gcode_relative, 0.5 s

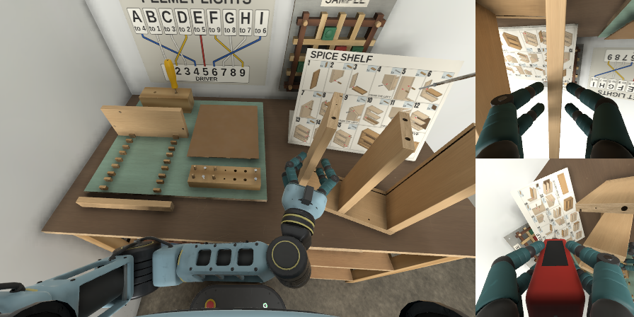R 374 -402 409, 71 1 -70, -61 50 -61, 29, tips 19 -22 129, 19 23 130, -19 26 130, -19 -25 130. L 393 -175 151, 92 -39 0, 39 92 0, 32, tips 18 24 131, 19 -24 131, -19 -24 131, -19 24 131. Base. Head 0 52. Camera 127 -3 517, 62 0 -79, 0 -100 0

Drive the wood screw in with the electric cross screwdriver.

T1 G91 G1 X-0.3 Y0.3 Z0.2 A0.0 B0.0 C0.0 S14.5
T1 M100 (index) 0.0 0.0 1.0
T1 M100 (middle) 0.0 0.0 1.0
T1 M100 (ring) 0.0 0.0 1.0
T2 G91 G1 X-20.1 Y8.5 Z0.6 A0.0 B0.0 C0.0 S32.2
